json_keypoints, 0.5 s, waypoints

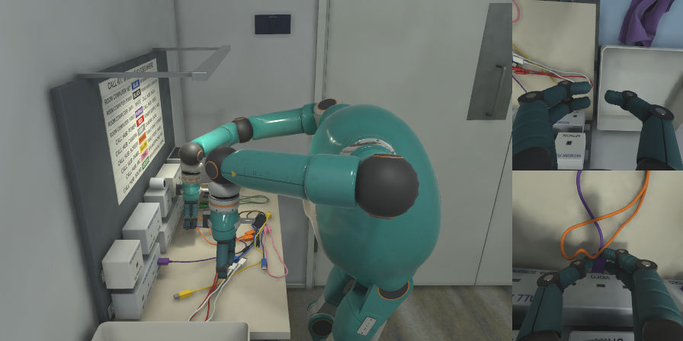R 513 -47 50, 7 4 -100, -18 98 3, 11, tips 0 -14 144, 12 13 145, -12 16 147. L 362 377 182, 4 0 -100, 1 100 0, 18, tips 0 18 130, 12 -17 131, -12 -17 131. Base. Camera 284 1058 682, 1 -93 -38, -100 -1 -1
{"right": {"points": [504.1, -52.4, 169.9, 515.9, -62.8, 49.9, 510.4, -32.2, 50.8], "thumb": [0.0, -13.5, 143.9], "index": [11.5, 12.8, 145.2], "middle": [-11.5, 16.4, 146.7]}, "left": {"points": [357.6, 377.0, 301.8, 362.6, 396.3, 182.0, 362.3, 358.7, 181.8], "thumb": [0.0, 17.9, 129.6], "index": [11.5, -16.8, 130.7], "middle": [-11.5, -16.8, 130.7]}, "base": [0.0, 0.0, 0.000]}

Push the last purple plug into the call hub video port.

{"right": {"points": [521.7, -41.5, 167.0, 533.2, -46.1, 47.3, 529.7, -26.4, 47.8], "thumb": [0.0, 10.8, 130.8], "index": [11.5, -4.9, 137.0], "middle": [-11.5, -5.6, 136.6]}, "left": {"points": [357.3, 377.1, 302.0, 362.3, 396.1, 182.1, 362.1, 358.9, 182.0], "thumb": [0.0, 17.1, 128.9], "index": [11.5, -16.8, 131.1], "middle": [-11.5, -16.8, 131.0]}}
